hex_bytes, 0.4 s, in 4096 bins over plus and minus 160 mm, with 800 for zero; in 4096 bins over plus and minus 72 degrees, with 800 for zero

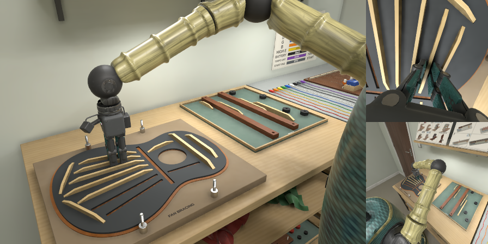R -204 451 684, 0 100 0, -41 0 91, 16. Base. Camera 501, -1 45 90, 100 2 0

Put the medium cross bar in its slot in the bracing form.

6A88386637FF7FF854D3A800800800
